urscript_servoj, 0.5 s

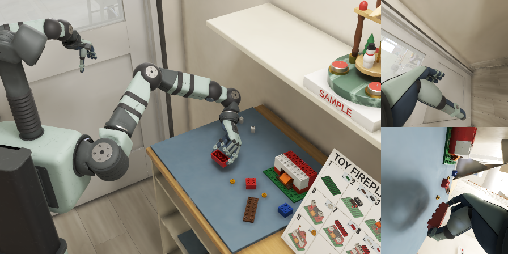R joints 116 1 -55 84 -2 -85 61, 311 -487 60, -60 44 -67, -60 -80 1, 40, tips 13 3 104, 12 74 105, 5 37 54, -8 35 48. L joints 155 10 53 94 57 -26 -8, 516 59 234, 0 0 -100, -100 0 0, 81, tips 13 10 103, 18 -89 104, 3 -89 105, -11 -90 102. Torso joints 648. Base. Camera -806 -761 1063, 75 25 -61, 28 -96 -5
servoj([2.0227, 0.0214, -0.9616, 1.4637, -0.0275, -1.4888, 1.0707]) # right
rq_move(129) # right
set_thumb([0.013, 0.003, 0.104]) # right
set_index([0.012, 0.074, 0.105]) # right
set_middle([0.005, 0.037, 0.054]) # right
set_ring([-0.008, 0.035, 0.048]) # right
servoj([2.7067, 0.1724, 0.9234, 1.6320, 0.9894, -0.4478, -0.1380]) # left
rq_move(0) # left
set_thumb([0.013, 0.010, 0.103]) # left
set_index([0.018, -0.089, 0.104]) # left
set_middle([0.003, -0.089, 0.105]) # left
set_ring([-0.011, -0.090, 0.102]) # left
set_torso([0.648])
set_base([0.000, 0.000, 0.0000])

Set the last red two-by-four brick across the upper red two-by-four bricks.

servoj([2.2909, 0.1307, -0.7847, 1.5799, 0.2380, -1.3742, 1.4938]) # right
rq_move(176) # right
set_thumb([0.014, 0.019, 0.104]) # right
set_index([0.013, 0.059, 0.105]) # right
set_middle([0.005, 0.038, 0.053]) # right
set_ring([-0.009, 0.036, 0.047]) # right
set_base([0.000, 0.000, 0.0003])
